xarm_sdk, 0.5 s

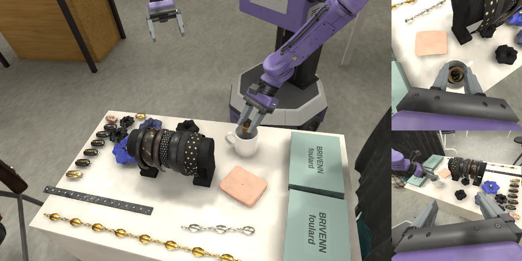R 540 -82 326, 32 75 -57, 93 -37 4, 94. L 508 297 125, 60 0 -80, 1 -100 0, 37. Camera 931 732 759, -32 -61 -73, -81 57 -12
right.set_servo_cartesian([539.9, -81.9, 326.1, 176.5, -55.0, 71.0])
right.set_gripper_position(850)
left.set_servo_cartesian([507.9, 297.4, 124.8, 179.8, -36.6, 0.7])
left.set_gripper_position(332)

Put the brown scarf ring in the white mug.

right.set_servo_cartesian([539.8, -82.0, 326.1, 176.5, -55.1, 71.0])
left.set_servo_cartesian([508.7, 297.8, 122.2, 179.8, -36.6, 0.6])
left.set_gripper_position(279)
